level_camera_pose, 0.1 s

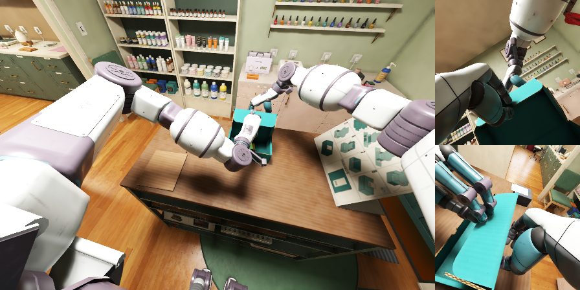R 224 503 625, 7 98 -20, -94 13 32, 30, tips 22 33 153, 30 83 154, 6 83 154. L 174 456 541, 27 55 79, -19 84 -51, 10, tips 21 -44 152, 27 -72 154, 7 -77 155. Base. Head 14 49. Camera 660, 0 75 66, 100 0 0
R556626406507598480406513532030t500500500i500500500m500500500 L543614385527555579481584449010t500500500i500500500m500500500 B500500500 E500500

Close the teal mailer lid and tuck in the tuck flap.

R555624403511598481406516531030t499500500m500500501 L542618380533561572475579445017t501506500i502492500m500499497 E499499
